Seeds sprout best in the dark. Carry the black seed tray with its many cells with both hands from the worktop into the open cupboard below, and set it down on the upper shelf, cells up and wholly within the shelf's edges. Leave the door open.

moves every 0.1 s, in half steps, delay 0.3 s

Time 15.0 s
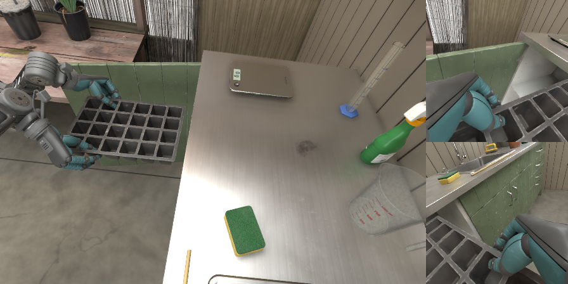C553 R425656346563571532529517406004t515535625i521556626m504551624r488549622e380591272 L429656397560572466470481407003t515463625i521444626m504447625r487450622e323674410

R500544500e500546500 L501544498e500544500
R500542500e500544500 L500542500e502542501
R500544500e500542500 L500544500e500542500
R500542500e499542502 L500542500e500544500
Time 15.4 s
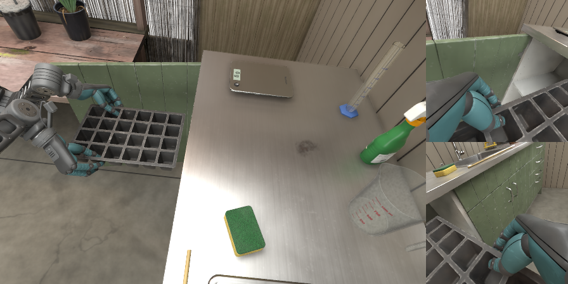C553 R425665346563571532529517406004t515535625i521556626m504552624r488549622e380601272 L429665397560572466470481407003t515463625i521444626m504447625r487450622e323684410

R500544500e499544502 L500542500e501544498
R500544500e500544500 L500544500e500544500
R500544500e500544500 L502544501e500544500
R500544500e500544500 L500544500e500542500
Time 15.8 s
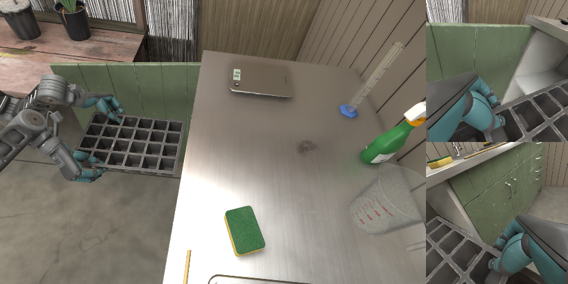C553 R425674346563571532529517406004t515535625i521556626m504552624r488549622e380610272 L429675397560572466470481407003t515463625i521444626m504447625r487450622e323693410

R500542500e500542500 L500542500e500542500
R500540500e500542500 L500540500e502542501
R500542500e500542500 L500542500e502542501
R500542500e500542500 L500542500e500542500
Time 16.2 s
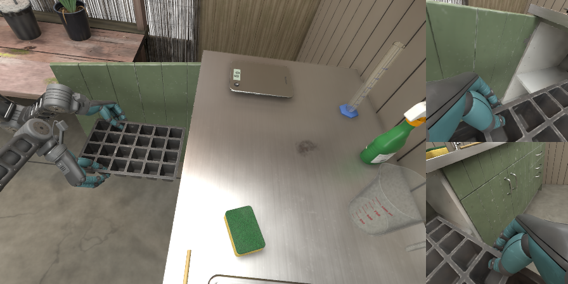C553 R425684346563571532529517406004t515535625i521556626m504552624r488549622e380619272 L429684397560572466470481407003t515463625i521444626m504447625r487450622e323702410

R500542500e499542502 L500542500e501542498
R500542500e499542502 L500542500e501542498
R500542500t498512496i499486494e500542500 L502542501e502542501
R500540500e500542500 L502540501t499486495i499509496r501500500e502542501
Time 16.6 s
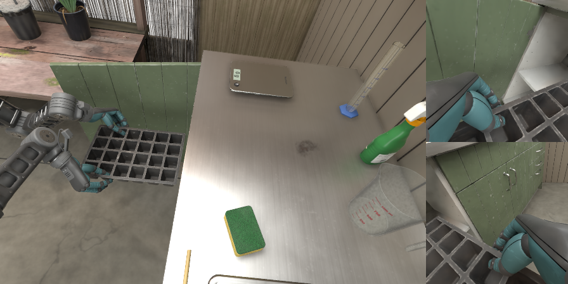C553 R425693346563571532529517406004t515535625i521556626m504551624r488549622e380628272 L429693397560572466470481407003t515463625i521444626m504447625r487450622e323711410

R500536500e500538500 L500534500e506542500
R500528500e500534500 L500528500e509540499
R500520500e500526500 L501520498e506528500
R502512501 L501512498e502514501
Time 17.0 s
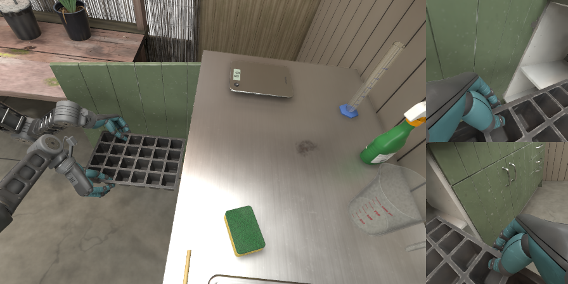C553 R425701346563571532529517406004t515534625i522555626m504551623r488549622e380637271 L429702397560572466470481407003t515463624i520444625m504446625r487449622e323720410

L500506500
hold
hold
hold
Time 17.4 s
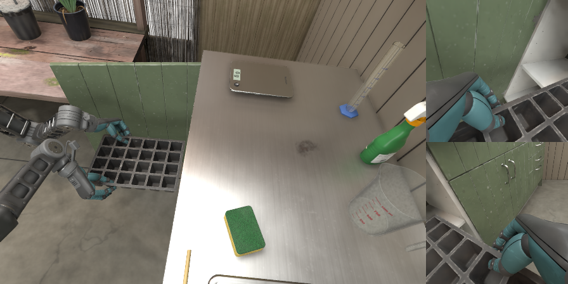C553 R425705346563571532529518406004t515534625i522555626m504551623r488549622e380640271 L429705397560572466470481407003t514463624i520443625m504446625r488449622e324724410

B504500500
B513500500
R502500501 B525500500
B537499500
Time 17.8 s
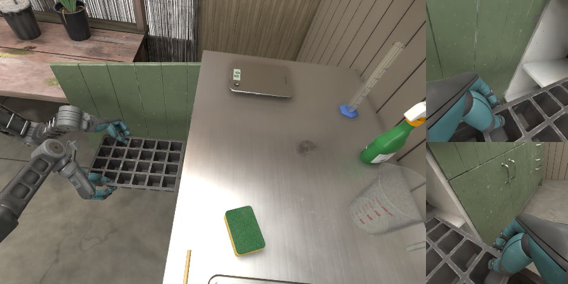C553 R425705346563571532529518406004t515534625i522555626m504551623r488549622e381640271 L429705397560572466470481407003t514463624i520443625m504446625r488449622e324724410

B548499500
B556500500
B562500500
B566499501
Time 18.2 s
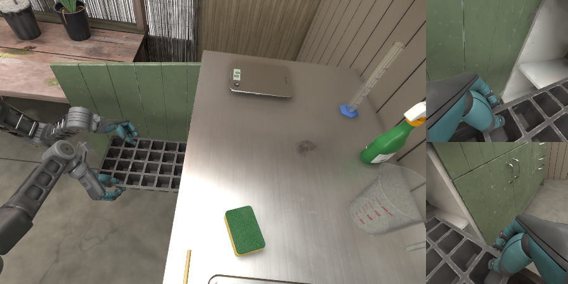C553 R439705345563571532529518406004t515534625i522555626m504551623r488549622e395640270 L443705396560572466470481407003t514463624i520443625m504446625r488449622e338724409

B567499501
L503500497 B566499500
B562499500
B556499500
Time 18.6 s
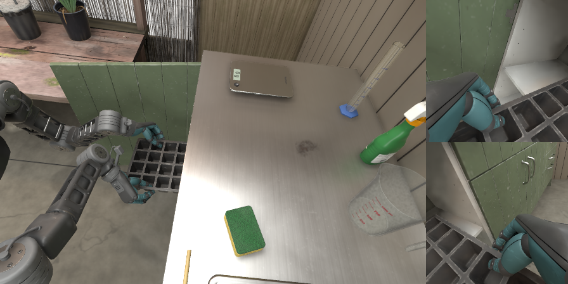C553 R467705343563571532529518406004t515534625i522555626m504551623r488549622e422640268 L470705394560572466470481406003t514463624i520443625m504446625r488449622e365724407

Lt501487496 B548500500
B538500500
B526499500
B513499500
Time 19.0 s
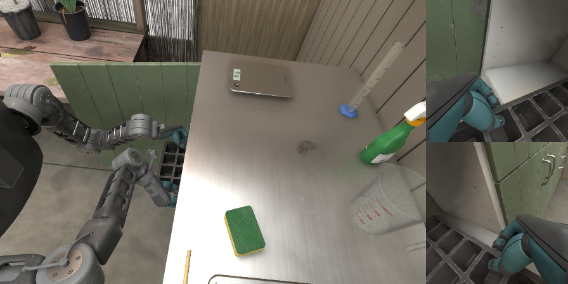C553 R492705341563571532529517406004t515534625i522555626m504551623r488549622e446640266 L495705392560572466470481407003t515463624i520443625m504446625r488449622e389724405

hold
hold
hold
hold
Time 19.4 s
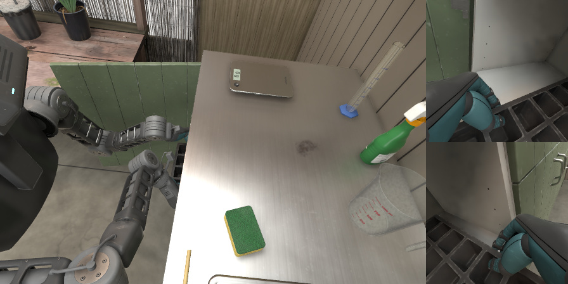C553 R499705340563571532529517406004t515534625i522555626m504551623r488549622e453640266 L502705391560572466470481407003t515463624i520443625m504446625r488449622e397724405

hold
hold
hold
R500502500 L500502500
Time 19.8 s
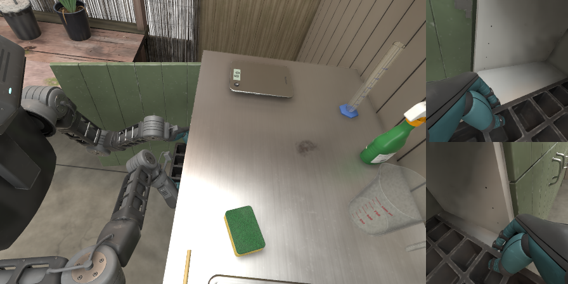C553 R498705341563571532529518406004t515534625i522555626m504551623r488549622e453640266 L501705391560572466470481407003t515463624i520443625m504446625r488449622e396724405

R517506500 L517506500
R535514498 L535514498499500502500
R556524497499500502500 L556522499
R573530498e503538503 L573530498
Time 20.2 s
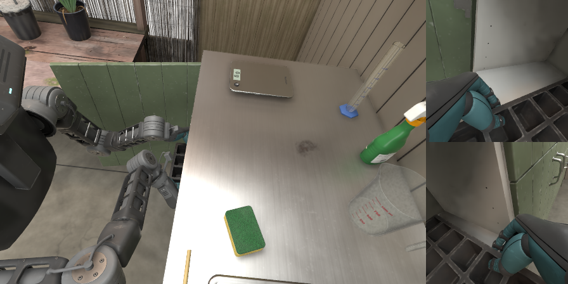C553 R499706341563571533529518406004t515534625i522555626m504551623r488549622e453641266 L502706392560572466470481407003t515463625i520443625m504446625r488449622e397724405

R582534497499498502500e501554504 L581536499e524496494
R582538497t500513496e498568506 L584536498501500503500e552484491
R584536498500498500500e494576511 L584536498e557482488
R586534497e489580519 L585532499e558480487
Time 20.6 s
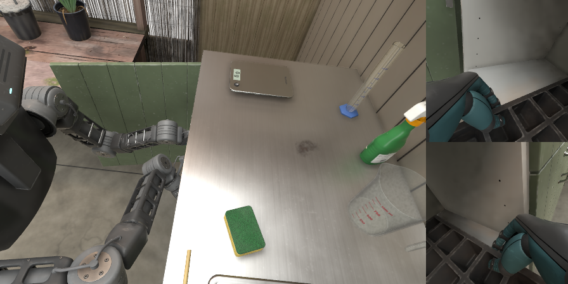C553 R513712340561572532528518406004t515534625i522555626m504551623r488549622e453648267 L516712391560573466470481407003t515463625i520444625m504446625r488449622e405722402

R589528495e485568531 L586528497e558474497
R585528494500500500500e485544543 L584526496e560466511
R571530498 L570528500e550470509
R553532500 L552532502e532480499
